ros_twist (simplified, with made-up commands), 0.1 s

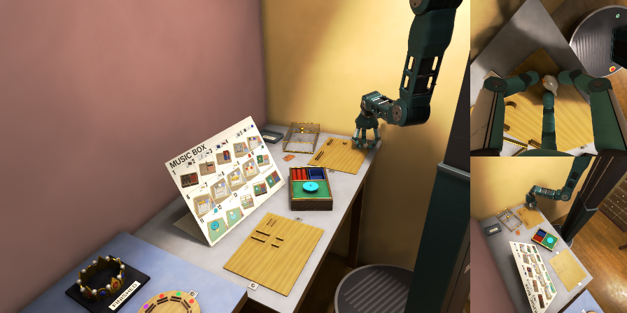R 381 -184 16, 0 0 -100, -71 71 0, 34, tips 0 -26 153, 22 13 152, -21 12 153. Base. Camera -433 956 734, 76 -44 -48, -54 -83 -10

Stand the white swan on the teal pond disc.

twist: {linear: {x: -0.005, y: -0.006, z: -0.005}, angular: {x: 0.00, y: 0.00, z: 0.00}}
gripper: {position: 0.034}
thumb: {thumb_x: 0.000, thumb_y: 0.000, thumb_z: 0.000}
index: {index_x: -0.011, index_y: -0.006, index_z: -0.001}
middle: {middle_x: 0.010, middle_y: -0.003, middle_z: -0.004}
cmd_vel: {linear: {x: 0.000, y: 0.000}, angular: {z: 0.00}}
